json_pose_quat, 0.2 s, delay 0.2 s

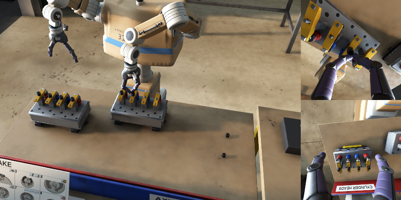R 322 -307 299, 0 0 -100, 0 100 0, 126, tips 0 -74 146, 0 74 147. L 322 62 185, -1 -1 -100, 71 -70 0, 0, tips 0 11 145, 0 -1 144. Base. Camera 1322 510 1142, -69 -24 -68, -34 94 1
{"right": {"position": [0.322, -0.307, 0.299], "rotation": [0.000, 0.001, -1.000, 0.000], "gripper": 0.126, "thumb": [0.000, -0.074, 0.146], "index": [0.000, 0.074, 0.147]}, "left": {"position": [0.322, 0.062, 0.185], "rotation": [0.004, 0.923, 0.385, -0.010], "gripper": 0.000, "thumb": [0.000, 0.011, 0.145], "index": [0.000, -0.001, 0.144]}, "base": [0.000, 0.000, 0.000]}

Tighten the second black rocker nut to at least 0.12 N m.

{"right": {"position": [0.322, -0.306, 0.299], "rotation": [0.001, 0.000, -1.000, -0.001]}, "left": {"position": [0.328, 0.071, 0.184], "rotation": [0.004, 0.991, 0.136, 0.000], "thumb": [0.000, -0.029, 0.115], "index": [0.000, 0.046, 0.094]}}
